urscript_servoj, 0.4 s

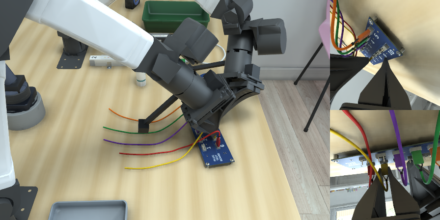R joints 35 13 119 7 106 17, 429 -82 35, 68 14 -72, -21 98 -1, 11. L joints 27 51 64 48 44 -17, 447 -26 21, -14 -74 -66, 73 37 -57, 0. Camera 329 -578 514, 1 76 -65, 100 0 1
servoj([0.6153, 0.2201, 2.0808, 0.1225, 1.8548, 0.2933]) # right
rq_move(216) # right
servoj([0.4736, 0.8836, 1.1136, 0.8375, 0.7695, -0.2910]) # left
rq_move(255) # left

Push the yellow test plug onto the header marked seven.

servoj([0.6152, 0.2304, 2.0828, 0.1141, 1.8567, 0.2970]) # right
rq_move(228) # right
servoj([0.4732, 0.8835, 1.1139, 0.8366, 0.7688, -0.2907]) # left
